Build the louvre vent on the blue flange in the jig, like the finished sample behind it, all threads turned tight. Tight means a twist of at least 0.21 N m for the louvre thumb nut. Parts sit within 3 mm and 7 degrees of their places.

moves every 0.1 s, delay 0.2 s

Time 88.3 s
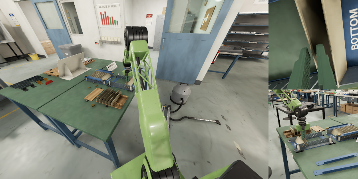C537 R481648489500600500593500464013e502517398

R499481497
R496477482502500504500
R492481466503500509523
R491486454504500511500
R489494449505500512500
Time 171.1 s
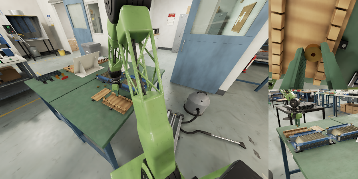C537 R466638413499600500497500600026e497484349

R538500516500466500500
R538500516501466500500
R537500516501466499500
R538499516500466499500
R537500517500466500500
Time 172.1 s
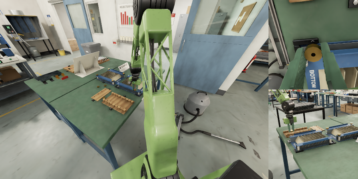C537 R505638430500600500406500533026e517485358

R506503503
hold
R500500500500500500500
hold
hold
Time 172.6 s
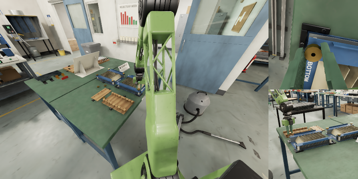C537 R512640433500600500401500510026e521486361

hold
R500501502
R500502505
R501503506
R501502505
R501502505
R500503503
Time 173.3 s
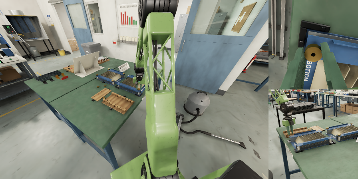C537 R513641435500600500401500510026e521488363

R500505501
R500505500
R500506500
R500506500
R500504500
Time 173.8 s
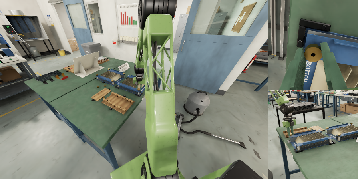C537 R513643436500600500401500510026e520489365

R500503500
hold
R500500500
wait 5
R500500500500517500500
R500500500500535500500
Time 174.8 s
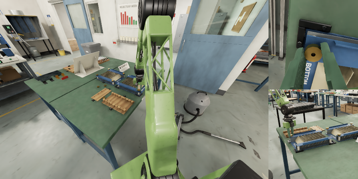C537 R513644436500600500401500510026e520489366

R500500500500541500500
R500500500500541500500
R500500500500542500500
R500500500500542500500
R501500500500542500500
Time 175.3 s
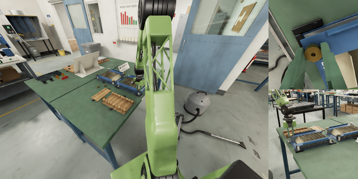C537 R513644436500600500432500573026e520490366

R501500500500542500500
R501500500500542500500
R500500500500542500500
R501500500500542500500
R501500500500541500500
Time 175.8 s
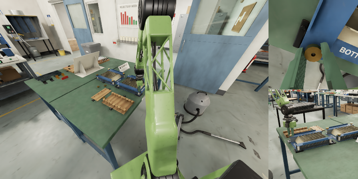C537 R513644436500600500496500600026e520490366

R501500500500540500500
R501500500500540500500
R501500499500540500500
R501500499500540500500
R501500499500540500500
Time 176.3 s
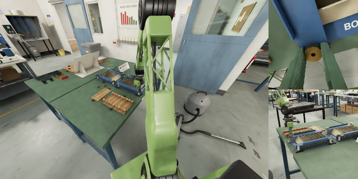C537 R513645436500600500566500575026e521490366

R501500499500540500500
R501500499500540500500
R501500499500540499500
R500500499500540499500
R500500499500540500500
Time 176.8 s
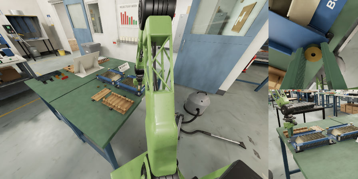C537 R513645436500600500599500510026e521490366

R500500499500540500500
R500500499500540500500
R500500499500540500500
R500500499500540500500
R500500499500540500500
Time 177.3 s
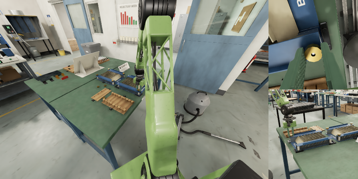C537 R513645436500600500580500440026e521490366

R500500499500540500500
R500500499500541500500
R500500499499542500500
R500500499499542500500
R500500500500542500500
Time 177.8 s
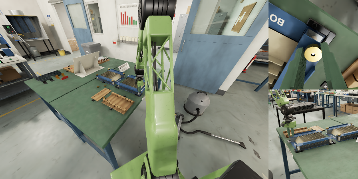C537 R513645436500600500508500400026e521490366

R500500500500542500500
R500500500499542500500
R500500500500542500500
R500500500500542500500
R500500500499541500500
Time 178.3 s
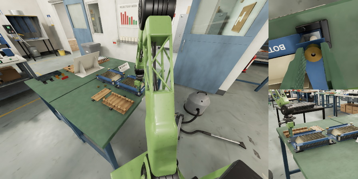C537 R513645436500600500435500424026e521490366

R500501500500540500510
R500501500500526500509
R500500500500510500500
hold
R500500500500498500500
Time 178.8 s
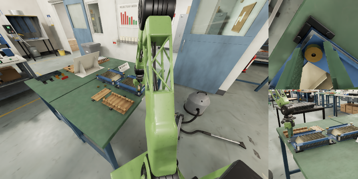C537 R513645436500600500405500468036e520490366

R500500500500484500500
R500499500500468500500
R500499500500460500500
R500500500500458500500
R500500500500458500500
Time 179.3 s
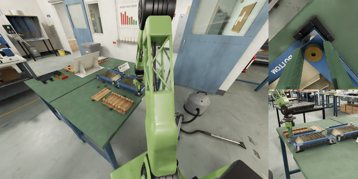C537 R513644436500600500424500435036e520490366

R500499500500458500500
R500500500500459500500
R500500500500459500500
R500500500500458500500
R500500500500458500500
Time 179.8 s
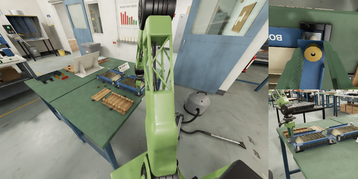C537 R513644436500600500492500400036e521489366

R500500500500458500500
R500500500500459500500
R500500500500459500500
R500500500500458500500
R500500500500458500500
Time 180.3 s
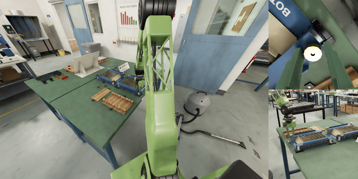C537 R513644436500600500565500424036e521489366

R500500500500458500500
R500500500500459500500
R500500500500459500500
R500500500500458500500
R500500500500458500500
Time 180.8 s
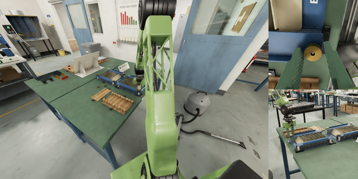C537 R513644436500600500600500491036e521489366

R500500500500458500500
R500500500500458500500
R500500500500459500500
R500500500500459500500
R500500500500458500500
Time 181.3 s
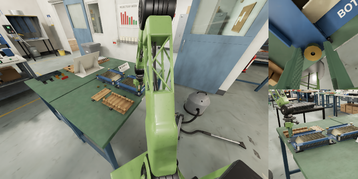C537 R513644436499600500577500564036e521489366

R500500500500458500500
R500500500500458500500
R500500500500458500500
R500500500500459500500
R500500500501459500500
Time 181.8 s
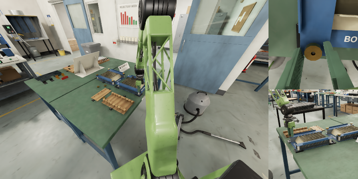C537 R513644436500600500509500600036e521490366

R500500500501458500500
R500500500500458500500
R500500500500459500500
R500500500500465500464
R500500500500481500500
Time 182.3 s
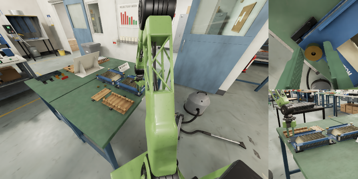C537 R513644436500600500442500582036e521489366

R500501500500494500500
hold
hold
hold
hold
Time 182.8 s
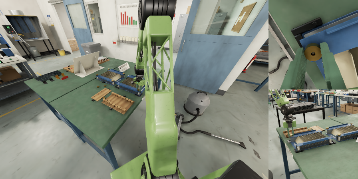C537 R513644436500600500424500565025e521490366

hold
R500500499500518500500
R500500499500535500500
R500500500500542500500
R500500500500543500500
R500500500500543500500
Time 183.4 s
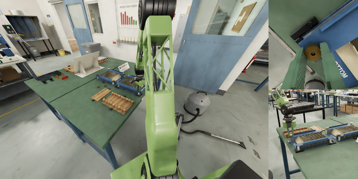C537 R513644436500600500448500586025e521490366

R500500500500542500500
R500500500500542500500
R500500500500542500500
R500500500500542500500
R500500500500542500500
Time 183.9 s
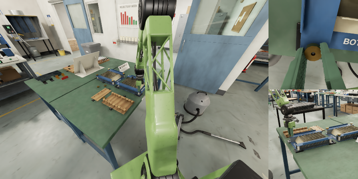C537 R513645436500600500532500595025e521490366

R500500500500541500500
R500500500500541500500
R500500500500542500500
R500500500500542500500
R500500500500542500500
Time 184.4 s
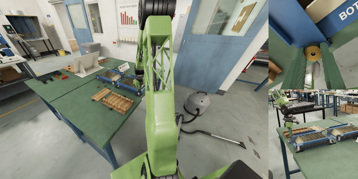C537 R513645436500600500590500545025e520490366

R500500500500542500500
R500500500500542500500
R500500500500541500500
R500500500500541500500
R500500500500542500500
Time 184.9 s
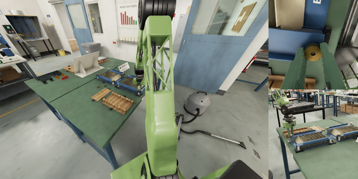C537 R513645436500600500595500469025e520490366

R501500500500542500500
R501500500500542500500
R501500500500542500500
R500500500500542500500
R501500500500542500500
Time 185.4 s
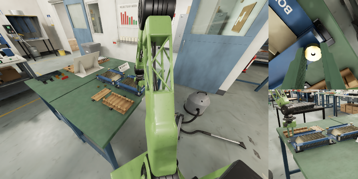C537 R513645436500600500545500411025e520490366

R501500500500541500500
R501500500500541500500
R501500500500542500500
R501500500500542500500
R501500500500542500500
